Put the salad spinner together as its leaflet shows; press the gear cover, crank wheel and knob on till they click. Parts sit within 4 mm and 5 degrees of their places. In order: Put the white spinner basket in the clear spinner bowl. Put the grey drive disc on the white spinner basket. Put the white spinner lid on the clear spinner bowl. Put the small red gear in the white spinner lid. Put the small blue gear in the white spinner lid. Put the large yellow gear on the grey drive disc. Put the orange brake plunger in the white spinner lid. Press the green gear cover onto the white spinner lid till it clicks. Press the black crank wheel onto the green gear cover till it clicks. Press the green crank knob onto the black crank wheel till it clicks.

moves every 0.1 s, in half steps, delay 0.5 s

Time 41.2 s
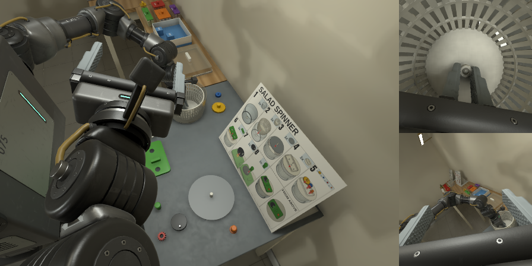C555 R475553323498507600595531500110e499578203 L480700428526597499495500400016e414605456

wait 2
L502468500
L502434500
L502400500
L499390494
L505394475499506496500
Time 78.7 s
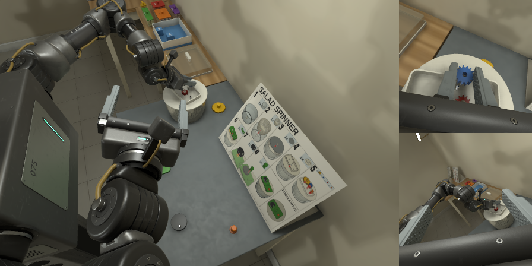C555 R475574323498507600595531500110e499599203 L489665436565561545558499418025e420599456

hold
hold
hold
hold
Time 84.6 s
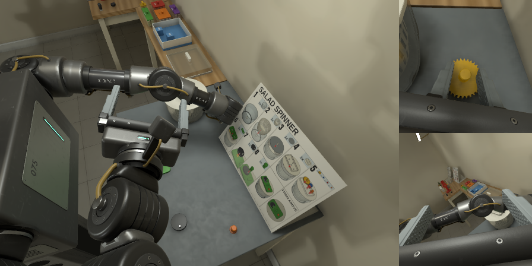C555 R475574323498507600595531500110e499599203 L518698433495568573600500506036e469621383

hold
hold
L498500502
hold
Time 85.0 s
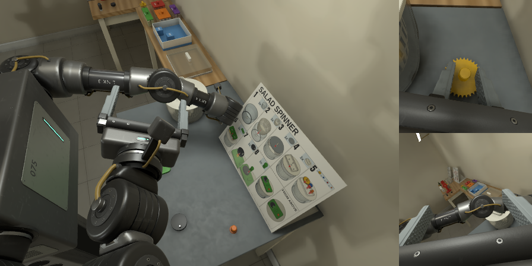C555 R475574323498507600595531500110e499599203 L518698433495568573600500506025e469621383

hold
hold
L500468500
L500432500e504434532
L500398500e502410542
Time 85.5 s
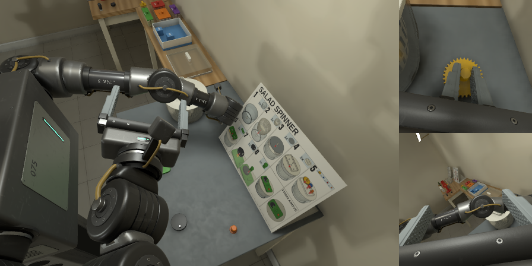C555 R475574323498507600595531500110e499599203 L518698433495568573600500506016e469621383

L496388501500502500500e497396539
L488384502500508500500e488374545
L477392507500516500500e476366556
L461420510500528502500
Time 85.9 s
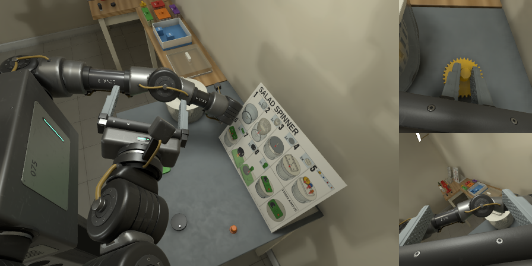C555 R475574323498507600595531500110e499599203 L518696433495568573600500506016e469619384

L449446512500536502500
L445468511498540500500
L445478509498540500500
L445488509498540500500
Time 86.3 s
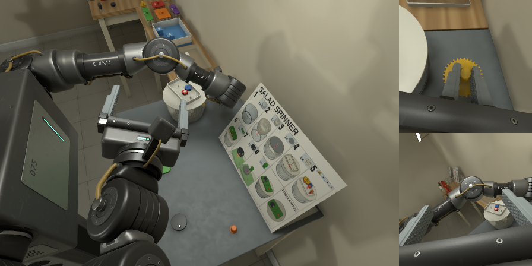C555 R475574323498507600595531500110e499598203 L518675433498568573600500503016e469598392

L447492508500540500500
L447494508500540500500
L446498506500540502500
L444502507500540502500
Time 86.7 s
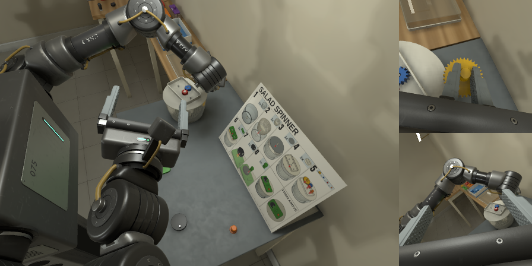C555 R475574323498507600595531500110e499599203 L509662435515568572598500480016e460577408

L444504507500540500500
L444506505498540500500
L446506504498542500500e386536606
L446510504498542500500e358570619
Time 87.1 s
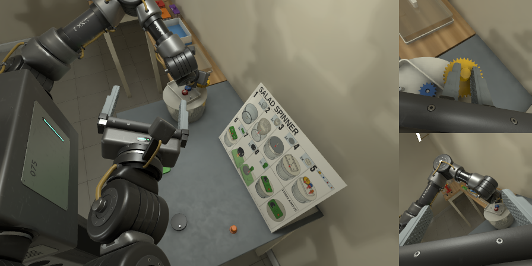C555 R475574323498507600595531500110e499599203 L499660437534568565589500454016e449569423

L444512505500540500500e341596615
L452510505500532498500e354594586
L464508503500526498500e377580559
L482506501500516500500e423552531
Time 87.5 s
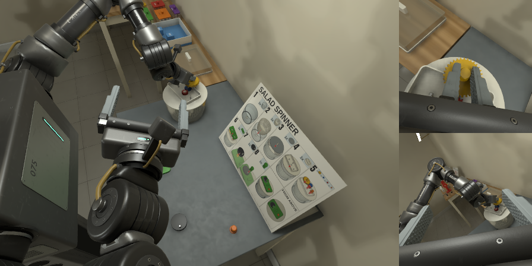C555 R475574323498507600595531500110e499599203 L487661438550568553572500431016e434568439

L494502499
L500502498500502500500
hold
hold
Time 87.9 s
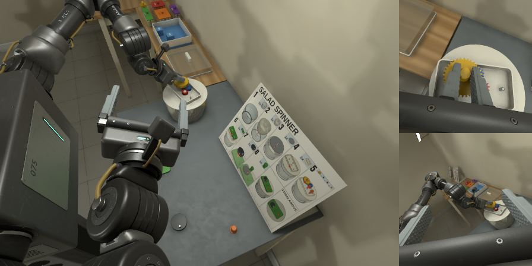C555 R475574323498507600595531500110e499599203 L477663439562569538552500414016e406584459

hold
hold
L498506500
L498512500
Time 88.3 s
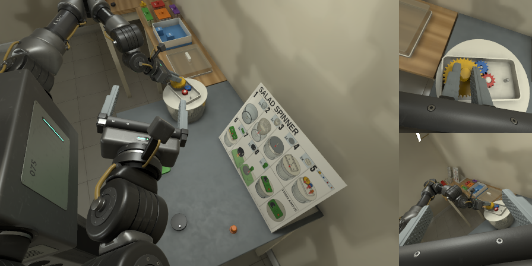C555 R475574323498507600595531500110e499599203 L474663439565568533545500411016e396590464

L498516500
L500518500
L500518500
L500518500
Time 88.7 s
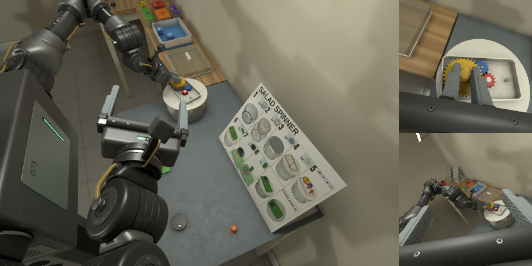C555 R475574323498507600595531500110e499599203 L474664439565568533545500411016e396591464

L500510498
hold
hold
hold
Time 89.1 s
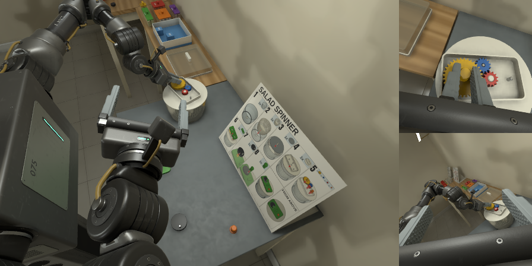C555 R475574323498507600595531500110e499599203 L474666439565568533545500411016e395593464

L500502500500500500515
hold
hold
hold
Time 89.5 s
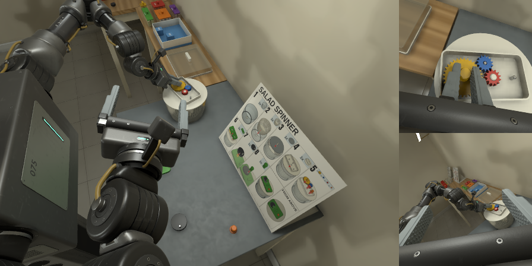C555 R475574323498507600595531500110e499599203 L474669439565568533545500411016e395594464

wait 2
L499468496500502500500
L504444487500504500500
L521446449500516498500
L537472409502530498514e560474482
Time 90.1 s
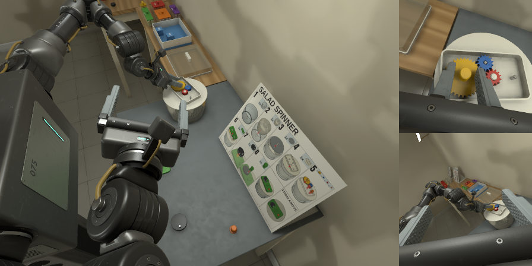C555 R475574323498507600595531500110e499599203 L474669439565568533545500411031e395595464

L547494385502538498500e571486478
L548508379502540498500
L544516379499540496500
L542518380499540496500
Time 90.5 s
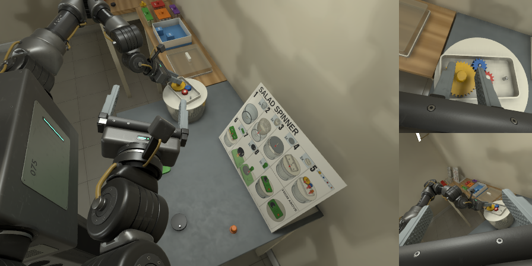C555 R475574323498507600595531500110e499599203 L475662437566568532543500410031e396591464

L542520382499538496500e562538476
L544522379499540496500e558542474
L543524377499540496500e556550473
L544524379499540496500e553556471
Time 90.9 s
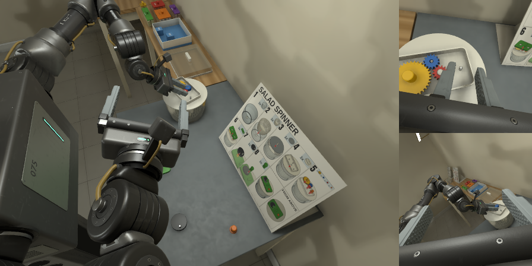C555 R476574323498507600595531500110e499599203 L483661414573567515519500402031e409588459

L540524382499540496500e551558468
L540524382497540494500e549556468
L538524383497540494500
L540526380497540496500
